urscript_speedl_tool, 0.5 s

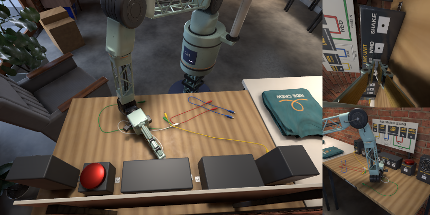R -15 716 236, 56 7 -83, -1 100 9, 10. Camera 770, -1 82 58, 100 1 0

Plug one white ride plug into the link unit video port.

speedl(in_tool([0.011, -0.001, 0.015, 0.00, 0.01, 0.00]), a=5)
rq_move(255)
